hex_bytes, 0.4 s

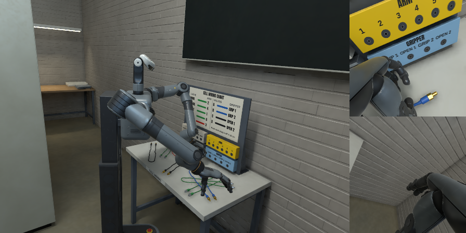R 218 581 858, 26 96 -7, 96 -25 14, 96, tips 17 -13 122, 29 106 123, 6 107 125, -18 107 121. L 234 739 1483, 15 95 -26, -79 -4 -61, 13, tips 17 -26 108, 26 -67 109, 6 -44 75, -13 -40 67. Base. Camera 807, 2 27 96, 100 -6 0

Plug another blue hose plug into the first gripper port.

8008008008008008000008008008008008008008008008008008008007D47F78957F07F580BDC0800800800800800800800800800800800800800800800
